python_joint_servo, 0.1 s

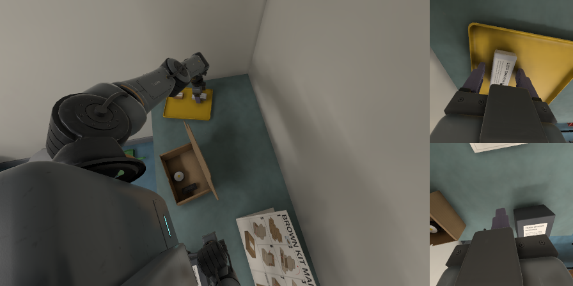R joints -32 7 -29 126 -68 -100 102, 126 -60 932, 0 0 -100, -10 -99 0, 0. L joints 45 47 -98 15 -45 28 42, 359 688 819, 1 0 -100, -49 -87 0, 68. Torso joints 595. Base. Head 66 69. Camera 183 51 1702, 15 33 -93, 91 -41 0
right.servo_j([-0.563, 0.125, -0.505, 2.198, -1.186, -1.751, 1.776])
right.gripper.move(0.000)
left.servo_j([0.790, 0.825, -1.709, 0.256, -0.793, 0.489, 0.728])
left.gripper.move(0.068)
torso.move(0.595)
base.move(0.000, 0.000, 0.000)
head.move(1.153, 1.200)

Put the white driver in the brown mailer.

left.gripper.move(0.067)
head.move(1.151, 1.200)
